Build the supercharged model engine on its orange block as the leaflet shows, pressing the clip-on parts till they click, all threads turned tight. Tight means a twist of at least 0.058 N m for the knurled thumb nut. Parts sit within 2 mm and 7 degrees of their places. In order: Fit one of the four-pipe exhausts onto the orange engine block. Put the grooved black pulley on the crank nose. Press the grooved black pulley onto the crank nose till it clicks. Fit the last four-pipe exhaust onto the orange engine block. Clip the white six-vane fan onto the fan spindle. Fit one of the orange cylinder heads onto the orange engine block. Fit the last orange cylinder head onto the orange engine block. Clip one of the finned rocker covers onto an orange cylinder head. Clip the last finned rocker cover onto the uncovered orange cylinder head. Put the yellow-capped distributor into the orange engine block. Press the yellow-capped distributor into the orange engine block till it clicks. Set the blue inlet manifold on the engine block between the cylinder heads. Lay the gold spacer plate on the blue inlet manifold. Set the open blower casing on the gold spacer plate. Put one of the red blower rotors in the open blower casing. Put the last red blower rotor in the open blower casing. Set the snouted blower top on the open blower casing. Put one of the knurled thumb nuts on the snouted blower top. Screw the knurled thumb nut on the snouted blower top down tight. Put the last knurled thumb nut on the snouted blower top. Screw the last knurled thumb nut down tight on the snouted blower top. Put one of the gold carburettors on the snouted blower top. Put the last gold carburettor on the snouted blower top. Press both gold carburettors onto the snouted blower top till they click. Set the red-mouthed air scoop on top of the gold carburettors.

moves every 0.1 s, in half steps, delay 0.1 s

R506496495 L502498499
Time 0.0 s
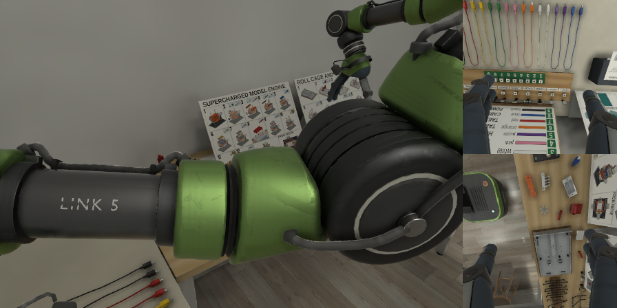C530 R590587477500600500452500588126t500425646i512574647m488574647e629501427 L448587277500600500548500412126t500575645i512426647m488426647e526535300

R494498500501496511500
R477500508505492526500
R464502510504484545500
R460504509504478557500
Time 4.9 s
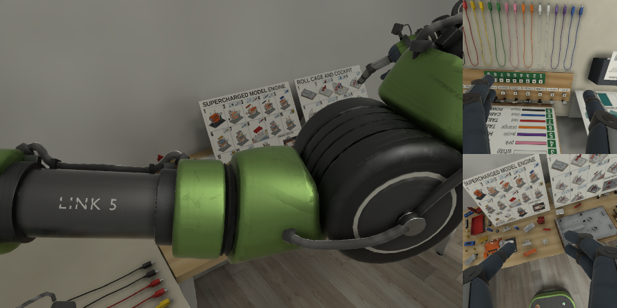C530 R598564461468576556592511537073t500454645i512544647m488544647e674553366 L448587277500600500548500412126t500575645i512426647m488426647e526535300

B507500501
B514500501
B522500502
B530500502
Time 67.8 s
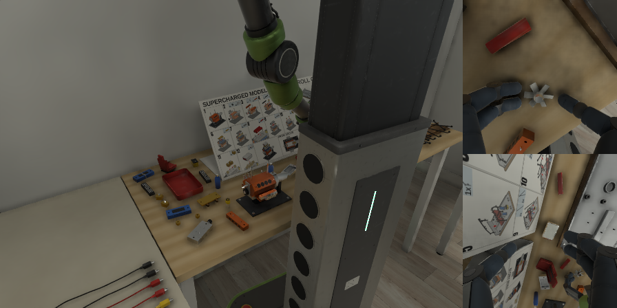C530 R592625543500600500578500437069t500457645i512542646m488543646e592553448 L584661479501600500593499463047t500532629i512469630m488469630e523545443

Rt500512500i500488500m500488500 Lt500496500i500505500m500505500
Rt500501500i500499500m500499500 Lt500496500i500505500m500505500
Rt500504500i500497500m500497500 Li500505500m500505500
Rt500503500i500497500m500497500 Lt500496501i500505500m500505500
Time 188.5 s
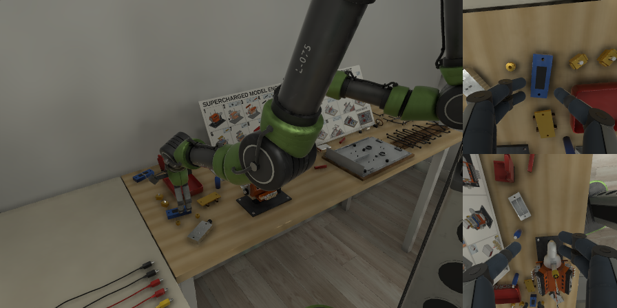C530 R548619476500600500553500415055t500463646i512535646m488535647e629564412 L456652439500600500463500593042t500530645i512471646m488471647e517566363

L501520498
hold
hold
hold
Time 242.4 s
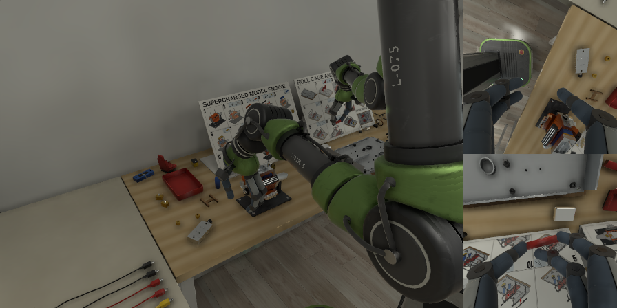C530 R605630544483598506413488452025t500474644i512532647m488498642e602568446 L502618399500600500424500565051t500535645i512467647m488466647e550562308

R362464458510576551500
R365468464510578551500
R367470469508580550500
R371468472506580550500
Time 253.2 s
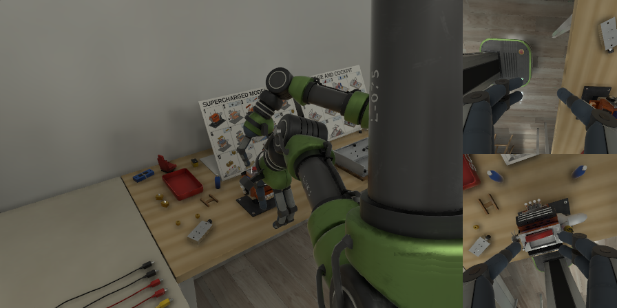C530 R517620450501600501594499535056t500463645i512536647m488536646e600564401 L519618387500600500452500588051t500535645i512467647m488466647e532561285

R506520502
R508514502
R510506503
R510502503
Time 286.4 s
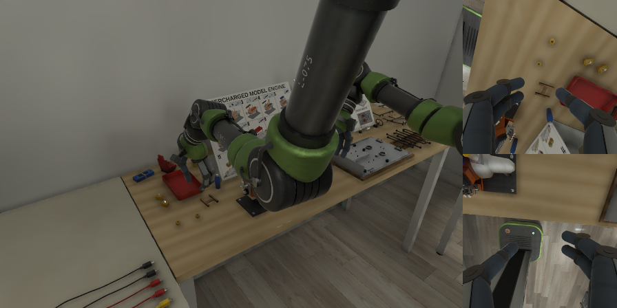C530 R572617446500600500574500567065t500458645i512540646m488540646e624569381 L468631436502600500419501559046t500532645i512469646m488469646e518565348

L428580441499480502500
L455556462
L478530477
hold
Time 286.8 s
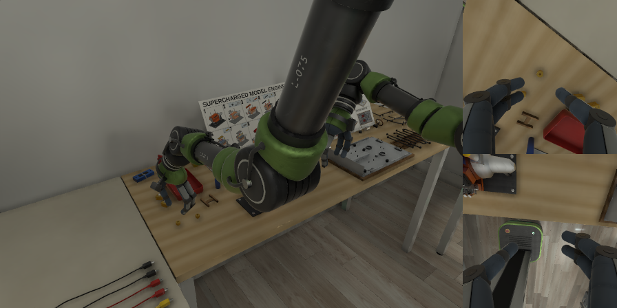C530 R572617446500600500574500567065t500458645i512540646m488540646e624569381 L454644426501600500413501549046t500532645i512469646m488469646e514565348

hold
hold
hold
L500504500t500496500i500503500m500504500
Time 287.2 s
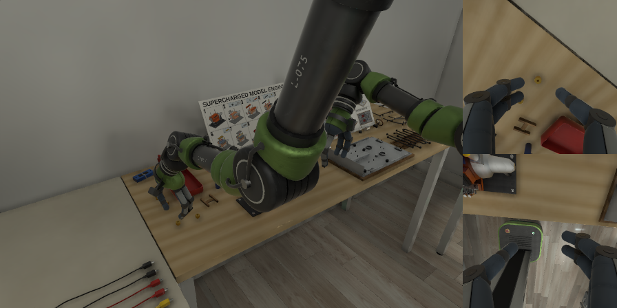C530 R572617446500600500574500567065t500458645i512540646m488540646e624569381 L453646425501600500412501548046t500532645i512469646m488469646e514565348

L502510501t500488500i500511500m500511500
L502516501i500511500m500511500
L502518499501500502500t500493498i500505499m500505499
L502518499t500498500i500502500m500502500
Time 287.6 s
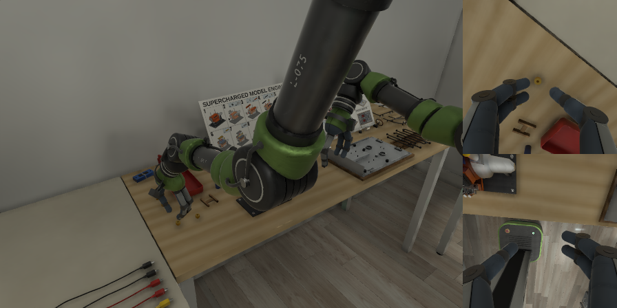C530 R572617446500600500574500567065t500458645i512540646m488540646e624569381 L453648425501600500412501548027t500522645i512478646m488478646e514564348

L503518497t500494498i500504499m500504499
L503518497t500485495i500512497m500512497
L501518498t500499500i500501500m500501500
L501526498t500494498i500505499m500506499
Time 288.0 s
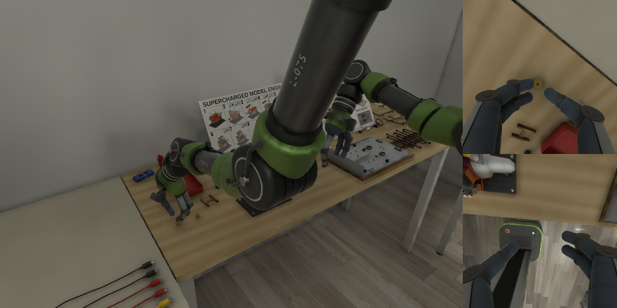C530 R572617446500600500574500567065t500458645i512540646m488540646e624569381 L454651425500600500412500548010t500512642i512485644m488485644e514564349

L501534498t500508503i500495502m500496502
L501534498
L502530499
L502518499t500503501
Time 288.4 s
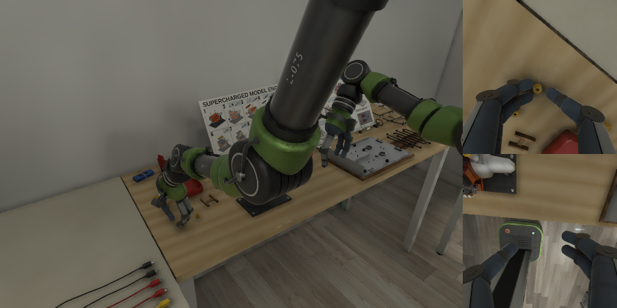C530 R572617446500600500574500567065t500458645i512540646m488540646e624569381 L453656425500600500412500548019t500518645i512482646m488482646e512564351

hold
hold
hold
Lm500499501
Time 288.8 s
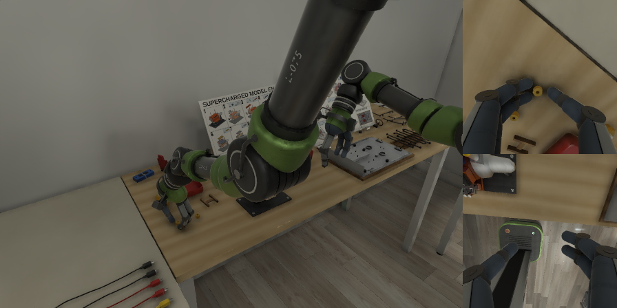C530 R572617446500600500574500567065t500458645i512540646m488540646e624569381 L454657425500600500412500548021t500520645i512481646m488482646e512563352

Lt500501501i500500501
Lt500497501i500503501m500503501
Lt500496500i500504500m500505500
Lt500495500i500506500m500506500
L501504498t500494500i500506500m500506500
Lt500495500i500505500m500505500
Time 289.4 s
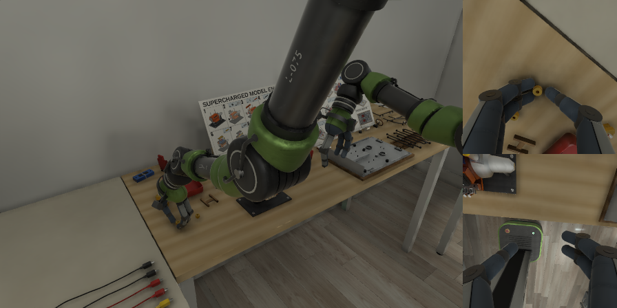C530 R572617446500600500574500567065t500458645i512540646m488540646e624569381 L454657425500600500412499548013t500516646i512485647m488486647e512563352

Lt500495500i500506500m500506500
Lt500494500i500506500m500506500
Lt500499500i500503500m500506500
Lt500497499i500502499m500502499
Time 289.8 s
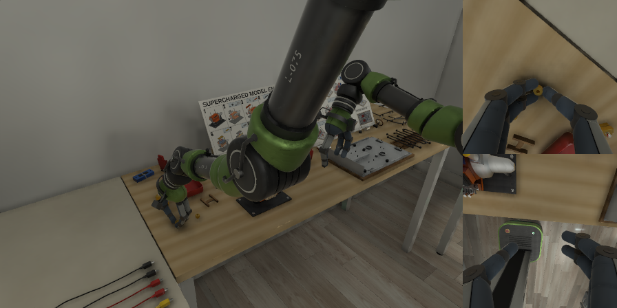C530 R572617446500600500574500567065t500458645i512540646m488540646e624569381 L453657426499600501412499548004t500512646i512489647m488491647e511563352

Lt500495497i500504498m500503498
R503500503500502500500 Lm500502498
R517500522500514500500 Lt500494498i500505499m500503499
R533500545500530500500 L503500497i500504499m500503499
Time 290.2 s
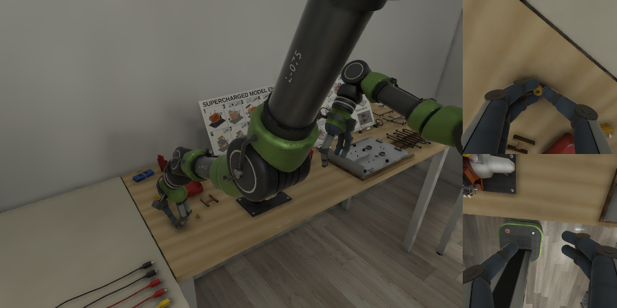C530 R572617446500600500575500566065t500458645i512540646m488540646e624569381 L453657426500600501412499548003t500511645i512490647m488492646e512563352

R555498568500546500500 L503484497
R569498583500556500500 L505466497501498498500
R574498582500556500500 L516444509511488491500
R569498570500550500500 L531434522522474481500
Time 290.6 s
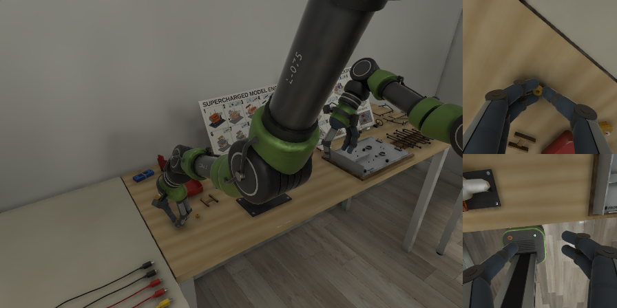C530 R580617457500600500588500548065t500458645i512540646m488540646e624569383 L454655426500600501412500548003t500511645i512490647m488492647e512563351

R549498546502536501500 L548444537534460468500
L559458548543448459500
L561470555548442451500
L557474561550438450500
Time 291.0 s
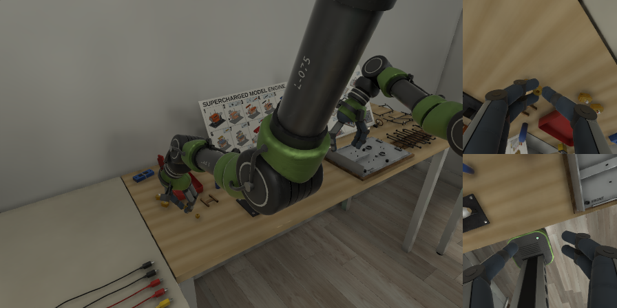C530 R587617464499600500595501530065t500458645i512540646m488540646e624569385 L461647432514597520405508529003t500511645i512490647m488492647e515565347

R502500501501500498500 L552474559549436448500
L545470559547434447500
L538466557545434445500
R501498498 L530464553542434443500
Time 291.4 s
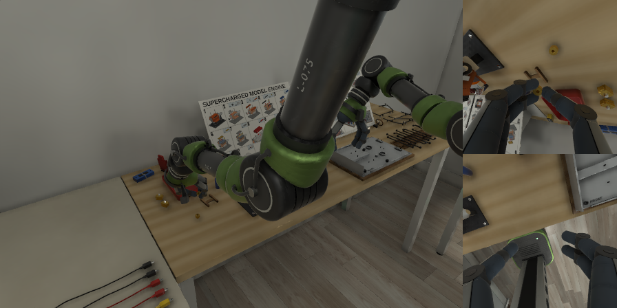C530 R587617464500600500596500530065t500458645i512540646m488540646e624569385 L469642442527582550405530501003t500511645i512490647m488492647e516566344

L521462548540434443500
L514460544538432442500
L505460539538432442500
L500460535536432442500
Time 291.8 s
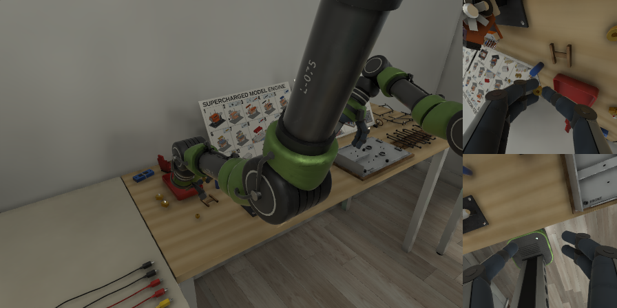C530 R587617464500600500595500530065t500458645i512540646m488540646e624569385 L473636450526561575422559479003t500511645i512490647m488492647e517566343

L493460529534432441500
L489462524533434439500
L485466516531434438500
L480470511529434438500
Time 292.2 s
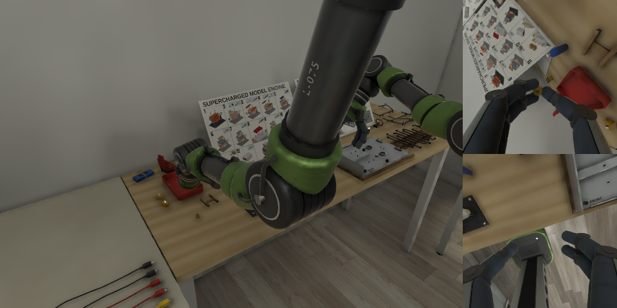C530 R587617464500600500595500530065t500458645i512540646m488540646e624569385 L472630456511539591455584469003t500511645i512490647m488492647e519567341

L477474506525434435500
L475478501525434435500
L474484495524436434500
L474488490522436433500i500505498
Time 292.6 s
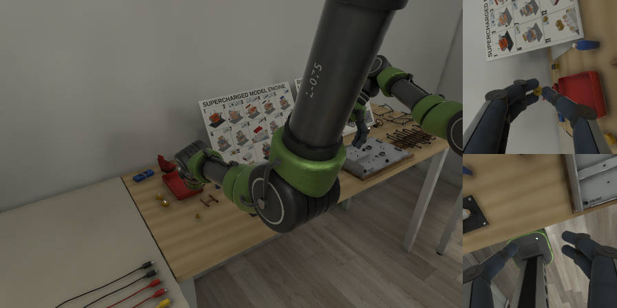C530 R587617464500600500595500530065t500458645i512540646m488540646e624569385 L468626457488526596497596473003t500511645i512490647m488492647e520567340

L475494484520438431500
L478500481518438430500
L482506476517438428500
L485510475515440427500
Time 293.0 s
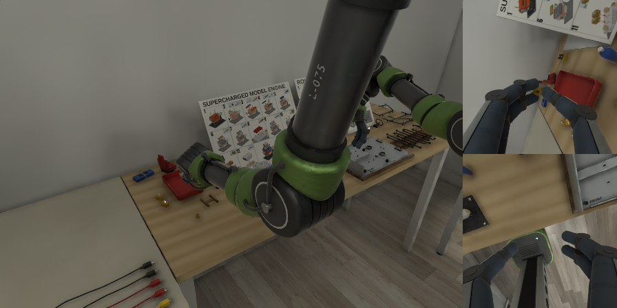C530 R587617464500600500595500530065t500458645i512540646m488540646e624569385 L463625455466525591539592490003t500511645i512490647m488492647e521568338

L491514472513440427500
L496516470514442425500
L505520470512444424500
L510522467512444422500
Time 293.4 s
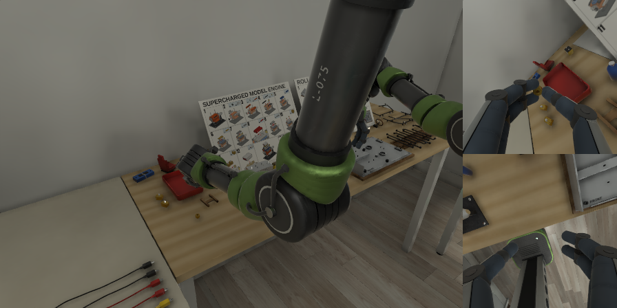C530 R587617464500600500595500530065t500458645i512540646m488540646e624569385 L461627451450535579571569514003t500511645i512490647m488492647e522568336

L517524470509446421500
L525526470509448421500
L534524470507450419500
L541524473507452419500
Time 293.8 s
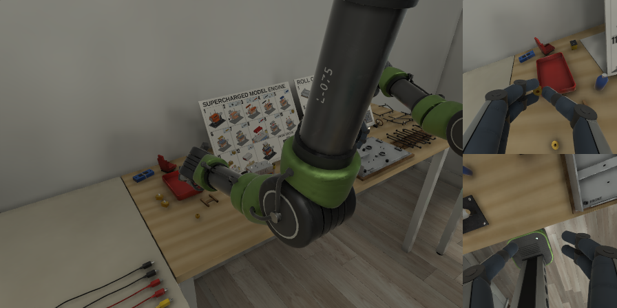C530 R587617464500600500595500530065t500458645i512540646m488540646e624569386 L463632446448554566585535540003t500511645i512490647m488492647e523569334

L549520475506454416500
L552518478505458420500
L541510483503470440500
L524506488502482465500
